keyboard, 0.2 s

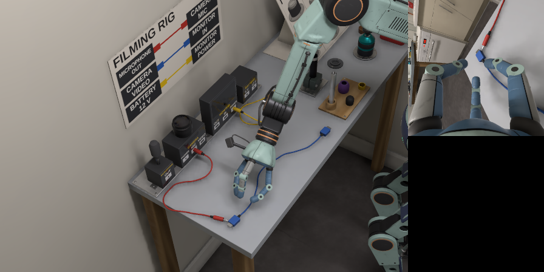R -5 1247 949, -43 58 -70, 31 82 49, 37, tips 0 -26 146, 23 13 146, -23 13 146. Base. Camera 1309, -7 73 68, 100 9 0

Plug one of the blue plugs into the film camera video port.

> a9 f11 s10 e3
